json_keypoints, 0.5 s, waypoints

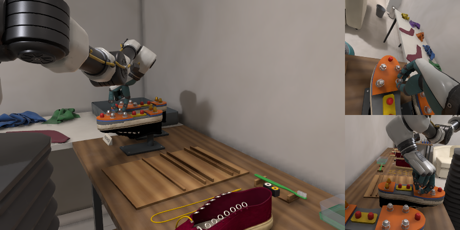R 634 -257 175, 1 0 -100, 17 98 0, 11, tips 16 33 125, 25 58 126, 6 58 125, -10 43 56, -22 42 51. Base. Camera -496 -360 418, 97 -9 -24, -10 -100 -1
{"arm": {"points": [633.3, -257.5, 294.9, 631.3, -272.2, 174.8, 636.6, -242.0, 174.9], "thumb": [15.8, 32.8, 124.6], "index": [24.7, 58.5, 125.6], "middle": [6.4, 58.3, 125.0], "ring": [-10.1, 43.3, 55.6], "little": [-21.9, 41.8, 50.5]}, "base": [0.0, 0.0, 0.000]}

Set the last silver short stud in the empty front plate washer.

{"arm": {"points": [633.3, -258.3, 293.6, 629.4, -267.1, 173.6, 637.2, -248.7, 173.7], "thumb": [17.7, 50.9, 118.6], "index": [21.7, 47.5, 121.6], "middle": [5.5, 52.2, 122.0], "ring": [-10.0, 43.3, 56.6], "little": [-21.2, 41.0, 51.2]}, "base": [0.1, 0.1, 0.000]}
